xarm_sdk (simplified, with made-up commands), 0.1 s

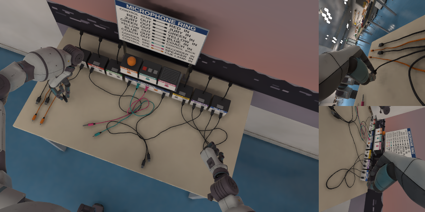R 559 -439 215, 62 -35 -71, 49 87 0, 11, tips 22 36 153, 23 80 155, 9 54 93. L 596 404 52, -42 -32 -85, 77 -63 -14, 2, tips 19 -41 153, 24 -72 155, 9 -56 78. Base. Camera 218 -181 1477, 34 5 -94, 34 -94 7
right.set_servo_cartesian([559.0, -439.3, 215.4, 179.9, 45.1, 150.7])
right.set_gripper_position(78)
right.move_thumb(21.5, 36.0, 152.8)
right.move_index(23.1, 80.3, 154.8)
right.move_middle(9.0, 54.4, 92.8)
left.set_servo_cartesian([595.8, 403.8, 52.2, -170.7, 30.4, 55.6])
left.set_gripper_position(18)
left.move_thumb(19.4, -41.4, 152.9)
left.move_index(24.0, -72.3, 155.0)
left.move_middle(8.7, -56.2, 78.2)
base.move(0.0, 0.0, 0.0)

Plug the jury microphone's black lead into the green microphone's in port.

right.set_servo_cartesian([558.5, -439.1, 215.2, 180.0, 45.1, 150.7])
right.set_gripper_position(80)
right.move_thumb(21.7, 35.8, 152.9)
right.move_index(23.0, 80.2, 154.7)
right.move_middle(9.0, 54.4, 93.0)
left.set_servo_cartesian([599.7, 398.1, 59.9, -170.8, 30.6, 65.4])
left.set_gripper_position(0)
left.move_thumb(23.0, -52.6, 149.9)
left.move_index(25.4, -62.3, 151.7)
left.move_middle(8.7, -56.4, 78.1)
